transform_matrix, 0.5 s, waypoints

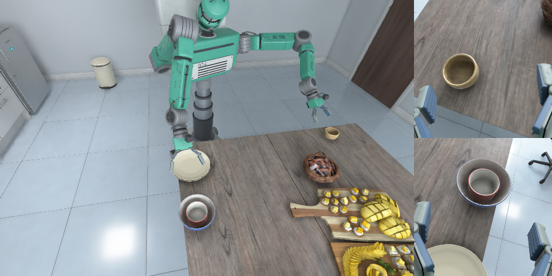R 623 -436 175, 71 -17 -68, -23 -97 0, 114. L 657 418 118, 75 4 -65, 8 -100 4, 116. Base. Camera 1117 -658 860, -61 39 -69, 52 86 2
right matrix: 0.664 -0.226 0.712 0.623 -0.153 -0.974 -0.166 -0.436 0.732 0.001 -0.682 0.175; gripper: 0.114
left matrix: 0.650 0.084 0.755 0.657 0.085 -0.996 0.038 0.418 0.755 0.040 -0.655 0.118; gripper: 0.116
base: 0.000 0.000 0.000

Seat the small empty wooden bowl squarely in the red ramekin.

right matrix: 0.664 -0.226 0.712 0.623 -0.153 -0.974 -0.167 -0.436 0.732 0.002 -0.682 0.174
left matrix: 0.654 0.251 0.714 0.699 0.170 -0.968 0.185 0.472 0.738 0.001 -0.675 0.093
